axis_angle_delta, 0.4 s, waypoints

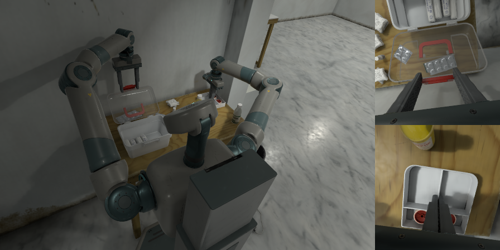R 612 -513 31, 0 0 -100, 100 -5 0, 1. L 665 -1 223, 0 0 -100, 2 100 0, 70. Base. Camera -324 303 903, 61 -43 -67, -51 -86 9

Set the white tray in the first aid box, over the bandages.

right position: -3.6 2.0 12.0; rotation: 0.12 -0.30 0.95 0.5; gripper: 0.0
left position: 0.0 0.0 0.0; rotation: -0.30 -0.54 0.79 0.1; gripper: 6.9
base: 0.0 0.0 0.0
